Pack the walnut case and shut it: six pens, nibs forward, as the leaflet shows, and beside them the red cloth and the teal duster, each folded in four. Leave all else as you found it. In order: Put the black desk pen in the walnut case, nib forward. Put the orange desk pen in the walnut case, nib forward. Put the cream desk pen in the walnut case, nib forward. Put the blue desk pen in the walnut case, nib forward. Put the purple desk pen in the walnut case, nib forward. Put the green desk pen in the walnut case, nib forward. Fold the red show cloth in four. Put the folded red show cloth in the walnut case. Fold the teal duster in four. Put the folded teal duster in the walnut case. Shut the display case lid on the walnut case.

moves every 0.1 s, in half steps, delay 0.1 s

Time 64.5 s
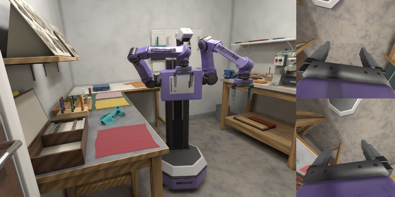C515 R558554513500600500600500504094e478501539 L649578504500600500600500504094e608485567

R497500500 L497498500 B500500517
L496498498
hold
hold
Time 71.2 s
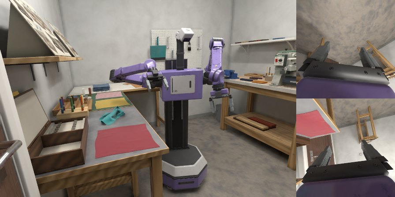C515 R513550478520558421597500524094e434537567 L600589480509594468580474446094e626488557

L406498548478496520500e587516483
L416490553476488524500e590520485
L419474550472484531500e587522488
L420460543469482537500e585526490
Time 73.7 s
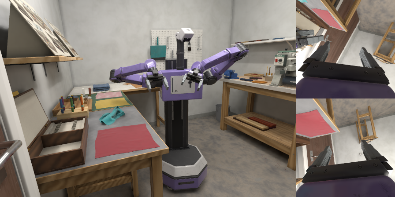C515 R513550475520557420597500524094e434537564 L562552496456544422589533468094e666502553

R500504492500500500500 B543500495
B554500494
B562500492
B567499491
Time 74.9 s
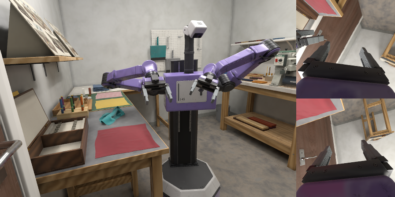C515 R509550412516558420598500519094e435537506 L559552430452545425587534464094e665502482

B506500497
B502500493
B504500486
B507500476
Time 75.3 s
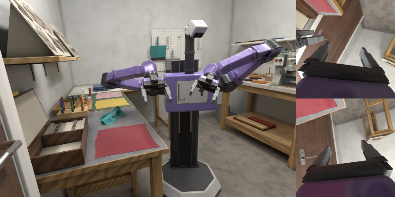C515 R507550413514557419599500517094e434537507 L558552430450544425586534462094e664502478

R499504496 L499502496500500500500 B510500467
R497502500 L499502499 B512499459
B514499452
L499500501 B516499445
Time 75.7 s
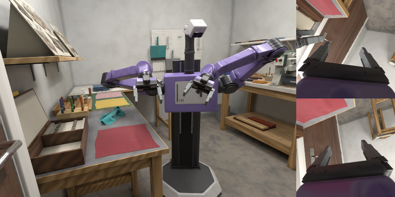C515 R494550415505557418600500506094e432538516 L546552426442544431582534453094e658502464

B519499439
R499500499 B521499432
B522498426
L497500500 B523498421
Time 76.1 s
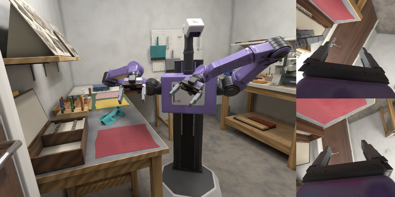C515 R473550422490557419599500488094e430538533 L527552424431544443572534439094e643502440

B524498417
R499500501 B525498415
B526498412
B527497410
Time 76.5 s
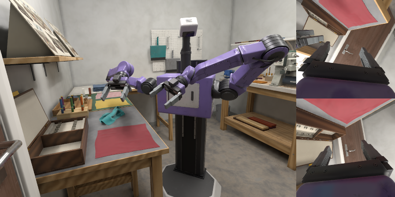C515 R448550437471557423594500465094e433538555 L501552426419544461556534424094e618502415

B527497409
B527497409
R500500503 B527497412
B526497413
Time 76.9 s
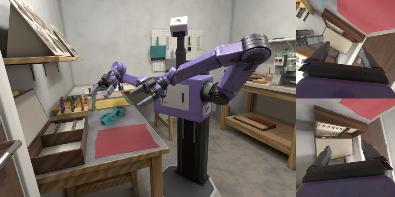C515 R426550460453557433582500443094e442538578 L475552436412544482535534412094e585502395

B526498415
B525498418
B524498421
B522498424
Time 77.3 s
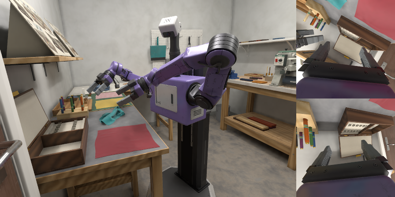C515 R411550487437557447564500424094e454539595 L451552451410544505511534406094e551502385

B520498430
R501498499 B518498436
B516498443
B515498450
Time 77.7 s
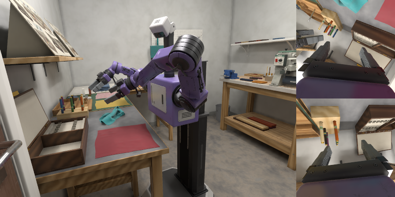C515 R405550505430557458552500414094e467538607 L439552464412544519496533406094e524502382

B513499458
L501500499 B510499466
R500500497 B507499474
L503498497 B505499480
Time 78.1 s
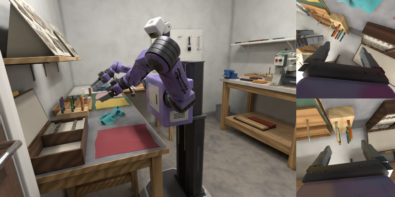C515 R403550517426557465543500410094e474538612 L433552472415544528487534407094e509502383

B503499488
hold
L500500497
hold
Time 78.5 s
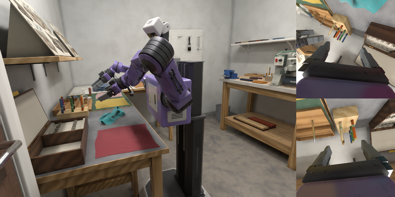C515 R403550519425557466541500409094e476538613 L432552474415544529485534407094e506502383

hold
L500500500
hold
hold
R490500498500500500494 L499502499500500500492 B500500500
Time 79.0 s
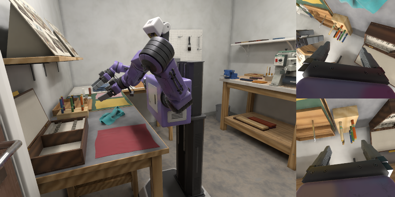C515 R403550519425557466541500409094e476538613 L432552474415544530485534407094e506502383

R476502495500498500478 L496506496500498500471
R450506489e477482486 L491512490500496500500
R426510484500496500483e466474477 L486518485500494500479
R405514479500494500500e455468468 L484522482500492500500
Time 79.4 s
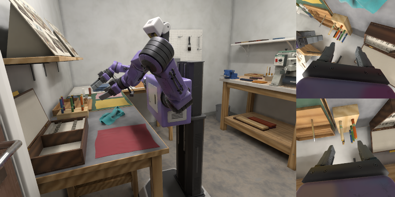C515 R397551518426557466542500409055e474535611 L431553473415544528486533407044e506502383

R393514476500494500485 L482524481500492500492
R391514475500492500500 L485520484500492500500
R395512477500494503494 L491516487
R414510481500494503500 L495508491
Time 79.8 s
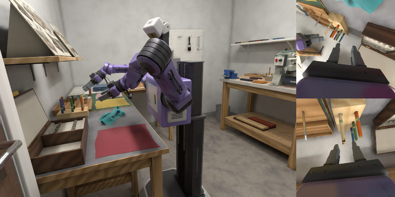C515 R384553515427558464544500410034e467529605 L429556470414544525490534406036e504503383

R435506486
R461504493
R480500496 L500500500
hold
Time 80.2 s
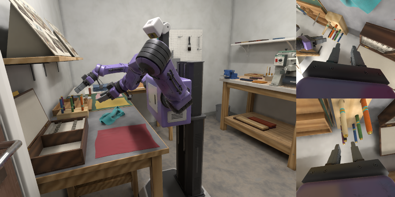C515 R374554513427557462546500411034e463526601 L428557470414544525490534406036e504504383

hold
hold
R496506498
R490512495
R482526489
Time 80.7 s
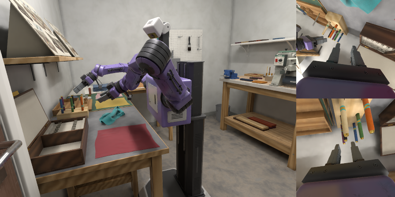C515 R373554512427557462546500411034e462526601 L428557470414544525490534406036e504504383

R472536485
R467546482
R465550480
R471542483
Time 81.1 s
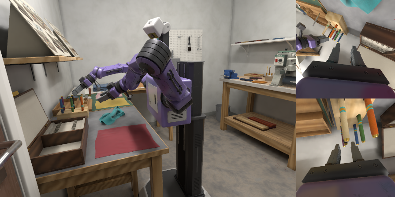C515 R369559510427557462546500411034e459525598 L428557470414544525491534406036e504504383

R478532488
hold
hold
hold
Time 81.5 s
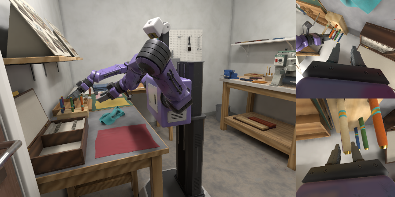C515 R366564508427557462546500411034e457525596 L428557470414544525490534406036e504504383

R499502499499500499472
hold
hold
R500500500
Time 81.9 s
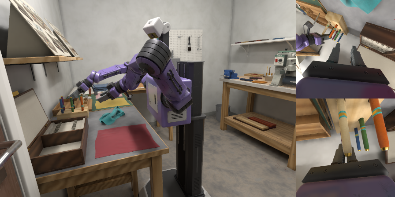C515 R366564508427557462546500411012e456525596 L428557470414544525490534406036e504504383

R500498500
R500486500
R500468500e503494500
R500442500e506490500
R506426497
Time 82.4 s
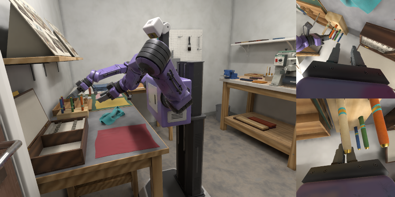C515 R366560508428557462546499411012e457524596 L428557470414544525490534406036e504504383

R530428486
R562440470
R599462475
R622478485501498499500
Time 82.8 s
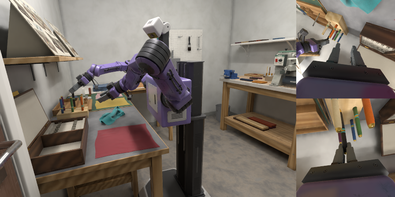C515 R374551505427557462546500411012e459521596 L428557470414544525490534406036e504504383

R628492486503494489500
R623502474504490478500e526494517
R601508451504484466500e503476486
R579512430505482458500e483462461
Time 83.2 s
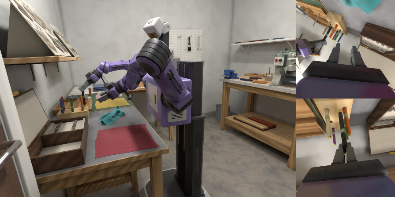C515 R392551501435565460550496414012e464520599 L428557470414544525490533406036e504504383

R562512416506478454500e469454442
R553512410505478452500e461454430
R551510410505478452500e458460425
R551510410505478452500e455468422
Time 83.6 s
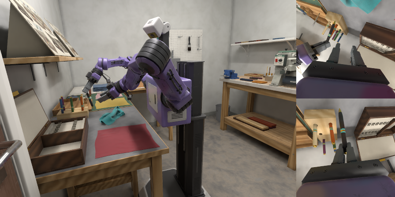C515 R400553489457579456557486419012e460513590 L428557470414544524491534406036e504503383

R551510410506478454500e453476419
R551508410506478454500
R549508412505478455500
R546506417503480456500
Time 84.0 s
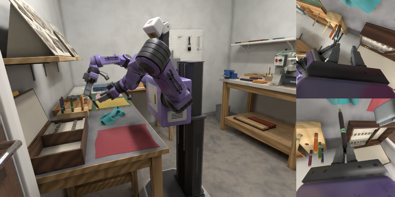C515 R406554478479587456560477424012e453510578 L428557470414544524491534406036e504503383

R538504432502482463500
R529502449501488472500
R518500470501492483500
hold
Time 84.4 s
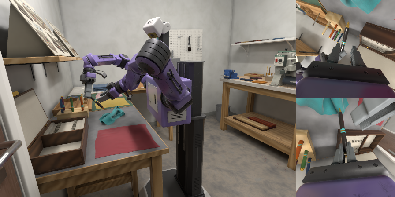C515 R411555469497590457561467428012e448509568 L428557470414544525491534406036e504503383

hold
R501500499
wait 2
L496502501
L490504504499500501500
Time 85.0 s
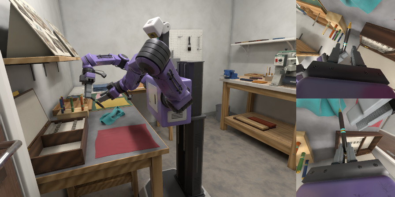C515 R412555468499590457561466429012e448509568 L428557470414544525490534406036e504503383

L479510506
L468516510497500503500
L460520512497502503500
L458520514497502503500
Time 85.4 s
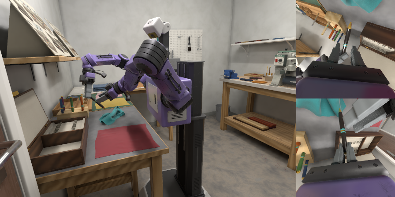C515 R412555468499590457561466429012e448509568 L424559471413544524490532406036e500504385

L464518511
L473512509
L483508505499500501500
hold
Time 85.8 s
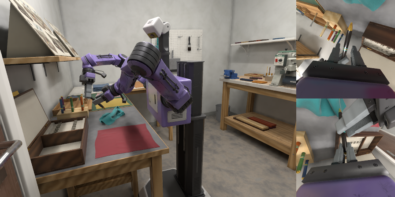C515 R412555468499590457561466429012e448509568 L420561472413543524489531406036e496505387

hold
L500500500500500500470
hold
hold
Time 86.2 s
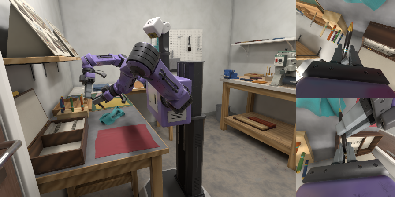C515 R412555468499590457562466429012e448509568 L419562472413543524489531406012e495505387

hold
R500500500500500500518
hold
hold
hold
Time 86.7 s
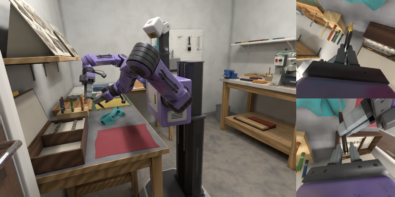C515 R412555468499590457561466429030e448509568 L419562472413543524489531406012e495505387

R500496503
R499478517
R496458534500502503500
R486448556498506513500e526496546 L498502491499498496500
R477454573498510524500e535500565 L497504479496496490500
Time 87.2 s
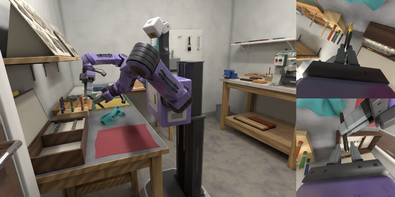C515 R411550473496590456561468428030e450508570 L419562472413544524490531406012e495505387

R467474576496516534500e538508577 L491508454493492477500
R461494573495518539500 L487512433489488467500
R459510568495520545500 L484516414488486457500
R459518562495520545500 L484518406486484453500e532496482
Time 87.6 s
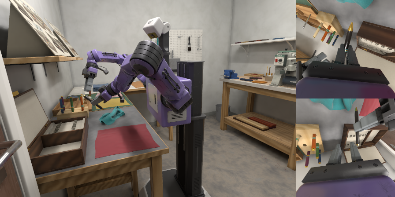C515 R406548482478587455560476424030e455510582 L418563464419556518498528404012e500504385

R459520562495522548500 L483518402487484450500e522502480
R459518559494522546500 L484516400487482450500e512508484
R459518562494522546500 L486516399487482450500e502508487
R461518561494520546500 L486518399485482448500e493510493
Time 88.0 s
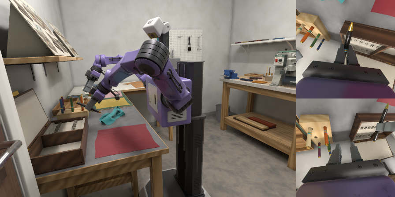C515 R399551493450575457555489417030e461513591 L415566447437577506514519403012e503505382

R462518559495520545500 L486518399487484447500
R465516557497518544504 L483520399487484447500
R470512547496516537500 L472522398490484447500
R479508536496512528500 L458528398490486447500
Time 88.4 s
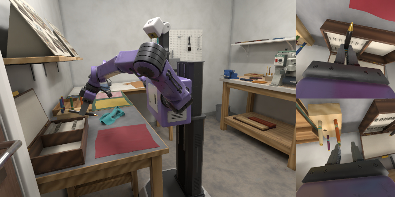C515 R394553500433563460549497413034e465519599 L412569434456590497524508403012e500506382

L438538405495488453500e427534527
R494502511 L421546417498494459500e415548532
L423546437503496470500
L435536456504498480500
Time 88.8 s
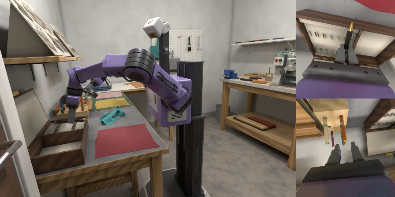C515 R392554503428557461547499412034e466521601 L403575421479598494530500405012e489512387

L459522476
L479510489502500496500
hold
hold
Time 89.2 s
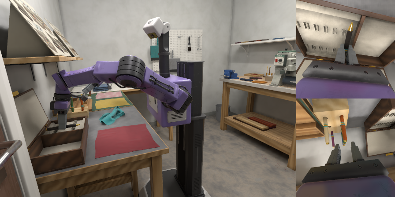C515 R392554503428557462547500412034e466521601 L398577418483598495530500405012e484515389

hold
hold
R497504497 L500510500
R493508495 L499522501
R485518492 L500532500
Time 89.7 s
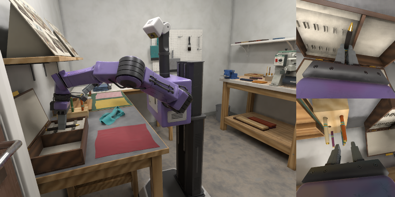C515 R392554502428557462547499412034e465521601 L397579418483598495530500405012e484515389

R479526489 L500536500
R475534488 L500530500
R472538485 L500522500
R471538486
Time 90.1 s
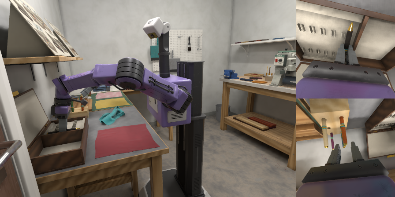C515 R388559501428558462547500411034e463521598 L397584418483598495530500405012e483517388

R471538486
R476532489501500501500
R483522491 L500502500
R492514494
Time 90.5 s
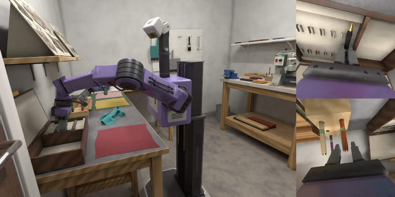C515 R385564499428557462547500412034e459520595 L397584418483598495530500405012e483517388

hold
hold
R497502500500500500472 L500502500500500500510
L500502500500500500505
